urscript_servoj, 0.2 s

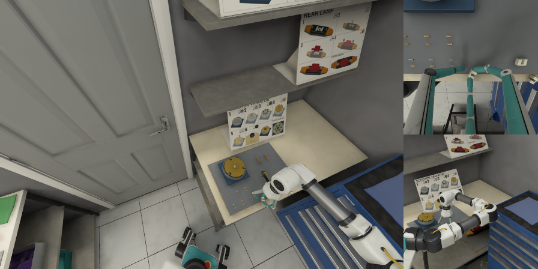R joints 112 55 -102 110 -84 87 -51, 493 -199 29, 0 0 -100, 25 -97 0, 24, tips 0 -22 199, 14 6 198, -15 7 198. Torso joints 228. Base. Camera 184 20 919, 53 23 -82, 39 -92 -1
servoj([1.9537, 0.9648, -1.7774, 1.9208, -1.4641, 1.5125, -0.8859])
rq_move(221)
set_thumb([0.000, -0.022, 0.199])
set_index([0.014, 0.006, 0.198])
set_middle([-0.015, 0.007, 0.198])
set_torso([0.228])
set_base([0.000, 0.000, 0.0000])

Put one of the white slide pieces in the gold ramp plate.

servoj([1.9825, 0.9634, -1.7564, 1.9139, -1.4337, 1.5497, -0.8902])
rq_move(242)
set_thumb([0.000, -0.023, 0.199])
set_index([0.007, 0.005, 0.196])
set_middle([-0.008, 0.006, 0.196])
